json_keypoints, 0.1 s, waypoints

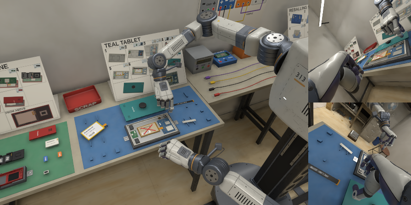R 431 -377 42, 0 0 -100, 7 100 0, 39, tips 15 10 114, 15 84 115, 6 44 75, -10 40 66, -22 40 59. L 548 -147 54, 34 -54 -77, -41 65 -64, 0, tips 21 -44 80, 17 -48 125, 6 -43 74, -10 -41 66, -22 -39 60. Base. Camera 765 274 772, -28 -67 -69, -92 38 0
{"right": {"points": [431.5, -377.6, 162.4, 429.0, -406.8, 42.4, 433.4, -347.8, 42.5], "thumb": [15.1, 9.6, 113.9], "index": [15.2, 83.7, 114.7], "middle": [5.7, 44.0, 74.5], "ring": [-9.8, 40.2, 65.7], "little": [-21.6, 39.5, 59.0]}, "left": {"points": [506.9, -82.2, 146.0, 543.8, -140.6, 47.4, 552.0, -153.6, 60.2], "thumb": [21.0, -44.1, 80.5], "index": [17.2, -47.8, 124.5], "middle": [6.1, -43.2, 74.4], "ring": [-9.8, -40.5, 66.0], "little": [-22.2, -39.0, 59.8]}, "base": [0.0, 0.0, 0.000]}

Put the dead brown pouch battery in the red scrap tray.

{"right": {"points": [493.6, -337.2, 166.2, 490.9, -366.9, 46.3, 496.8, -308.3, 46.2], "thumb": [15.0, 9.2, 113.7], "index": [15.3, 84.0, 114.5], "middle": [6.2, 43.4, 74.0], "ring": [-9.8, 40.2, 65.5], "little": [-21.4, 39.8, 58.1]}, "left": {"points": [507.3, -82.1, 145.4, 544.1, -140.7, 46.8, 552.3, -153.7, 59.7], "thumb": [21.1, -44.3, 79.9], "index": [17.0, -47.6, 124.8], "middle": [6.1, -43.2, 74.3], "ring": [-9.9, -40.0, 66.2], "little": [-22.1, -39.0, 60.2]}, "base": [0.1, 0.0, -0.001]}
